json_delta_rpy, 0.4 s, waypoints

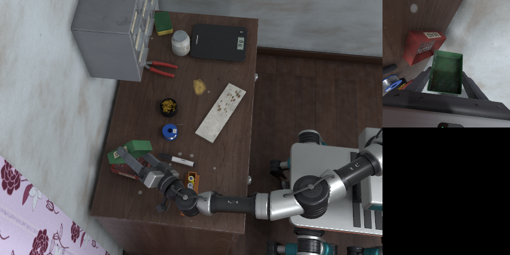R 863 92 121, 78 -60 -19, 49 39 78, 90. Camera 578 608 1425, 7 -43 -90, -99 -12 -2

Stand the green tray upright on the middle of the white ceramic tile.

{"arm": {"position": {"x": -60.3, "y": -50.9, "z": 5.1}, "rotation": {"roll": 21.8, "pitch": -4.8, "yaw": -14.2}, "grip": 0.66}}
